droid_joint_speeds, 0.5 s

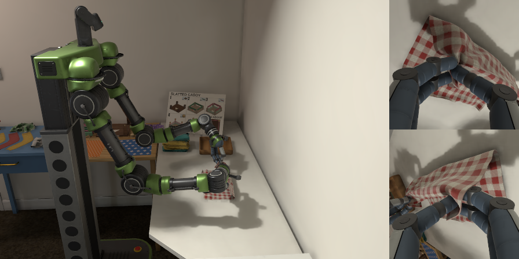R joints 8 18 79 81 -80 99, 642 -99 88, 22 64 -74, -24 -70 -67, 0, tips 0 -3 141, 12 5 144, -12 5 144. L joints 1 18 91 49 -76 122, 643 111 83, 17 -27 -95, 49 -81 32, 0, tips 0 5 141, 12 -5 143, -12 -8 144. Torso joints 583. Base. Camera 427 -1431 914, 5 92 -38, 100 -5 0

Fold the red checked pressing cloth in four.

[0.01, -0.11, 0.09, -0.06, -0.04, -0.01, 1.00, 0.000, 0.000, 0.000, 0.000, 0.000, 0.000, 0.000, 0.000, 0.000, 0.00, -0.11, 0.08, 0.00, -0.03, -0.05, 1.00, 0.000, 0.000, 0.000, 0.000, 0.000, 0.000, 0.000, 0.000, 0.000, 0.000, 0.000, 0.000, 0.000]
